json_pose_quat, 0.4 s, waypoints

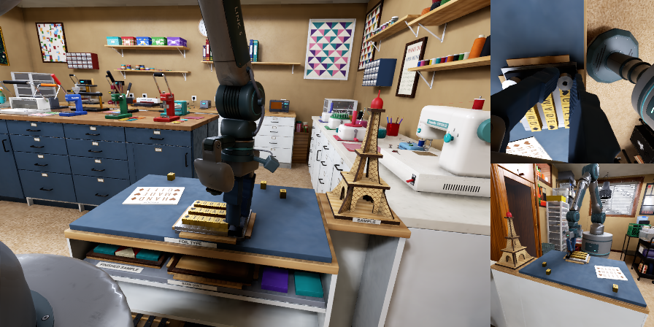R 455 -60 64, -6 1 -100, -99 13 6, 22. Base. Camera 11 -259 340, 89 35 -30, 38 -92 3
{"arm": {"position": [0.455, -0.060, 0.064], "rotation": [0.022, 0.661, -0.750, -0.023], "gripper": 0.022}, "base": [0.000, 0.000, 0.000]}

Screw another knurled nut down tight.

{"arm": {"position": [0.461, -0.053, 0.064], "rotation": [0.005, 0.263, -0.964, -0.033], "gripper": 0.000}, "base": [0.001, 0.001, 0.000]}
